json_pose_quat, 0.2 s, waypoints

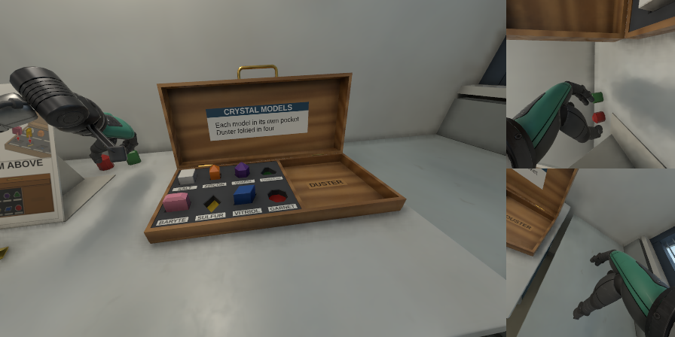R 520 -418 189, 1 0 -100, 100 1 1, 96, tips 15 -12 123, 23 106 124, 6 106 125, -10 40 66, -21 39 60. L 654 421 96, 16 69 -70, -97 24 1, 52, tips 15 -13 124, 23 -80 125, 6 -81 125, -10 -40 65, -22 -39 59. Base. Head 6 5. Camera 292 10 268, 86 10 -51, 9 -99 -5
{"right": {"position": [0.520, -0.418, 0.189], "rotation": [0.004, 0.705, 0.709, 0.002], "gripper": 0.096, "thumb": [0.015, -0.012, 0.123], "index": [0.023, 0.106, 0.124], "middle": [0.006, 0.106, 0.125], "ring": [-0.010, 0.040, 0.066], "little": [-0.021, 0.039, 0.060]}, "left": {"position": [0.654, 0.421, 0.096], "rotation": [0.300, -0.565, 0.729, 0.242], "gripper": 0.052, "thumb": [0.015, -0.013, 0.124], "index": [0.023, -0.080, 0.125], "middle": [0.006, -0.081, 0.125], "ring": [-0.010, -0.040, 0.065], "little": [-0.022, -0.039, 0.059]}, "base": [0.000, 0.000, 0.000], "head": [0.105, 0.086]}

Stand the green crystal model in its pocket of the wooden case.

{"right": {"middle": [0.005, 0.106, 0.125]}, "left": {"position": [0.699, 0.431, 0.088], "rotation": [0.304, -0.565, 0.729, 0.238], "little": [-0.021, -0.039, 0.059]}}
